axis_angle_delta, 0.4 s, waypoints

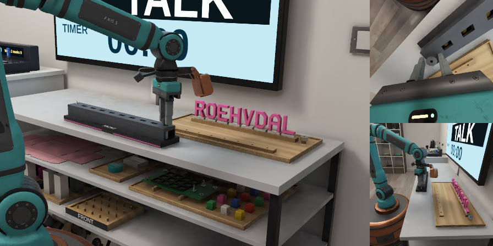R 504 24 82, 0 0 -100, -2 100 0, 34. Base. Camera 14 -1197 416, 40 88 -25, 91 -41 3

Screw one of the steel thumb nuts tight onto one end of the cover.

position: 0.0 0.0 0.0; rotation: 0.00 0.00 1.00 55.4
base: 0.0 0.0 0.0
